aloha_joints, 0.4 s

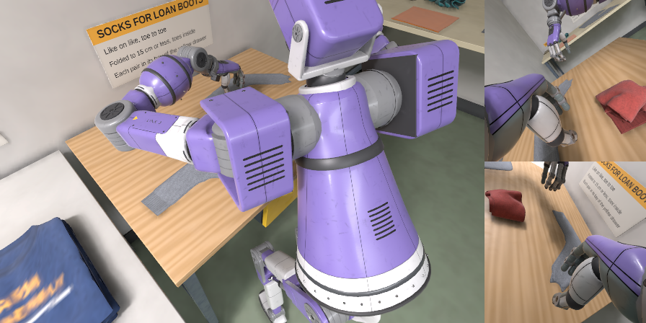R joints 91 47 -33 65 89 -91 -62, 592 -329 935, 4 -1 -100, 37 93 1, 42, tips 15 18 125, 21 75 126, 4 75 125, -13 76 121. L joints 104 44 -74 105 90 -48 -12, 524 17 937, 7 -21 -97, -37 90 -22, 37, tips 15 -21 125, 21 -73 126, 4 -73 125, -13 -73 121. Torso joints 373. Base. Camera -237 319 1477, 61 -25 -75, -42 -91 -3
[1.815, 0.765, -1.295, 1.832, 1.564, -0.837, -0.210, 0.39, 0.015, -0.021, 0.125, 0.021, -0.073, 0.126, 0.004, -0.073, 0.125, -0.013, -0.073, 0.121, 1.585, 0.826, -0.569, 1.132, 1.550, -1.589, -1.076, 0.44, 0.015, 0.018, 0.125, 0.021, 0.075, 0.126, 0.004, 0.075, 0.125, -0.013, 0.076, 0.121, 0.373, 0.000, 0.000, 0.000]

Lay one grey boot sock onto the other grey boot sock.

[1.900, 0.525, -1.297, 1.298, 1.644, -1.020, -0.436, 0.39, 0.015, -0.021, 0.125, 0.021, -0.073, 0.126, 0.004, -0.073, 0.125, -0.013, -0.073, 0.121, 1.636, 0.676, -0.611, 1.047, 1.433, -1.456, -1.014, 0.43, 0.015, 0.019, 0.124, 0.021, 0.075, 0.126, 0.004, 0.075, 0.125, -0.013, 0.076, 0.121, 0.373, 0.000, 0.000, 0.000]
